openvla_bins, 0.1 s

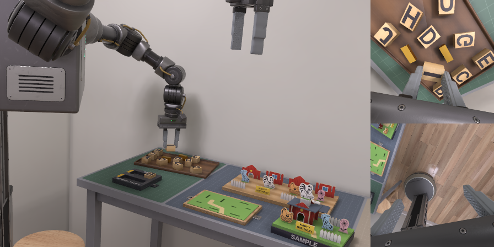R 117 -150 808, -7 97 23, 19 24 -95, 110. L -60 86 1726, -7 97 23, -96 0 -28, 35. Base. Camera 548, 7 -97 -23

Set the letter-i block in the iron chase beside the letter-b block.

128 128 128 128 128 128 255 121 132 108 130 111 124 57 128 128 128
